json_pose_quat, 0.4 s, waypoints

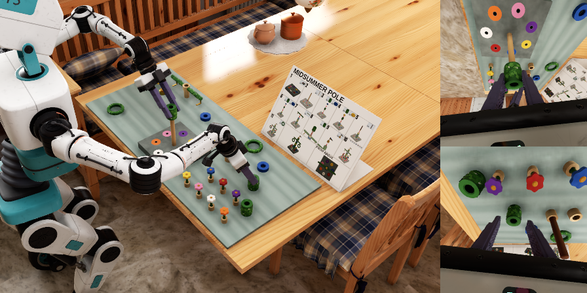R 601 -449 86, 45 -7 -89, 15 99 0, 60. L 476 -135 207, 21 -53 -82, 93 36 0, 35. Base. Camera -152 -1432 1351, 40 62 -68, 84 -54 0
{"right": {"position": [0.601, -0.449, 0.086], "rotation": [0.235, 0.074, 0.969, -0.018], "gripper": 0.060}, "left": {"position": [0.476, -0.135, 0.207], "rotation": [0.245, 0.538, 0.789, -0.168], "gripper": 0.035}, "base": [0.000, 0.000, 0.000]}

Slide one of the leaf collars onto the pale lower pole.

{"left": {"position": [0.477, -0.135, 0.122], "gripper": 0.031}}
